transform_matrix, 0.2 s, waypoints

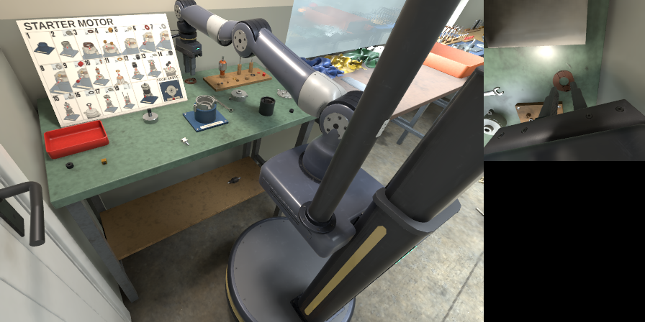R 736 149 898, -1 0 -100, 96 28 -1, 26. Base. Camera -227 519 1353, 59 -43 -69, -51 -85 9
matrix: -0.276 0.961 -0.007 0.736 0.961 0.276 0.000 0.149 0.002 -0.007 -1.000 0.898; gripper: 0.026
base: 0.000 0.000 0.000

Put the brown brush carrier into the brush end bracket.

matrix: -0.284 0.959 -0.008 0.736 0.959 0.284 -0.001 0.150 0.001 -0.008 -1.000 0.895
